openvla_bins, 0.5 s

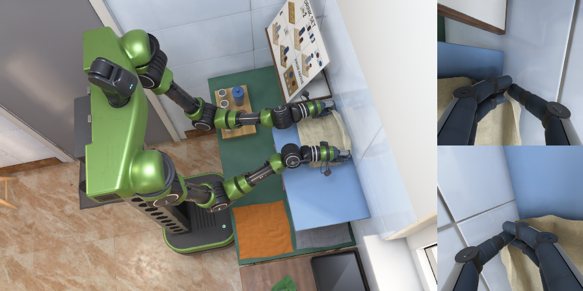R 498 43 1465, 84 10 54, -54 27 80, 0, tips 0 -2 143, 12 -2 145, -12 5 147. L 464 -153 1555, 79 -6 61, 54 -41 -74, 0, tips 0 5 142, 12 -6 145, -12 -6 144. Base. Camera 1825, -13 -38 -91

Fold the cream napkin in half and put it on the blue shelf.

122 130 132 128 128 127 0 128 128 128 128 128 128 128 128 128 122 129 131 127 128 129 0 128 128 128 128 128 128 128 128 128 128 128 128
